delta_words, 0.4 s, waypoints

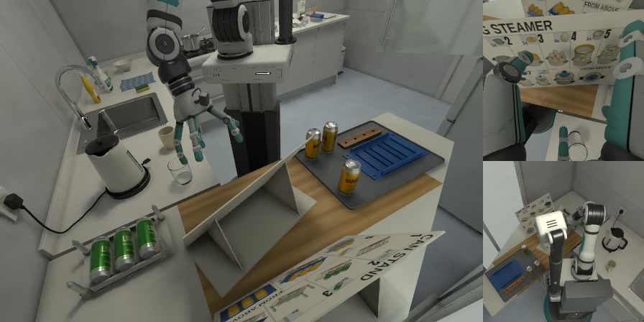R -126 349 457, 28 90 -33, -91 36 21, 150, tips 0 -83 147, 113 -37 129, 48 67 147, -49 67 147, -111 -36 131. Camera 637, -9 67 74, 99 13 0

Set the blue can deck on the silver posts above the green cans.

R right 144 up 23 away 43 tipaway 1 ccw 20 tipleft 6 open 1i500500500m500500500r500500500l498499498
